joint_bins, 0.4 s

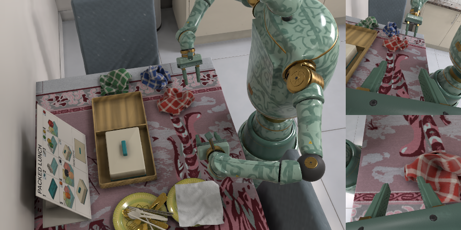R joints 58 62 -84 112 -99 54 -80, 368 -181 100, -4 60 -80, 98 17 7, 51. L joints 48 75 -55 102 164 -75 -68, 412 258 267, 0 -91 -42, -100 0 0, 60. Torso joints 347. Base. Camera 697 1174 1629, -10 -61 -79, -98 19 -1

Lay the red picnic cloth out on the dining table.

117 134 134 123 144 115 141 119 128 128 128 128 128 128 128 140 128 128 128 128
